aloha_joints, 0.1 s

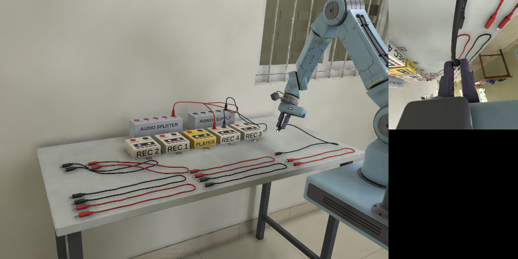R joints 4 38 -5 114 25 59 16, 492 27 115, -14 48 -86, -96 -28 0, 10. Torso joints 521. Base. Camera -400 957 519, 81 -48 -33, -50 -87 5
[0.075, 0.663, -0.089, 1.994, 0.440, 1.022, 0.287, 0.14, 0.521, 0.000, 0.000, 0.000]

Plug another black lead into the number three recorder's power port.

[-0.040, 0.641, -0.158, 1.868, 0.242, 1.049, 0.375, 0.01, 0.521, 0.000, 0.000, 0.000]
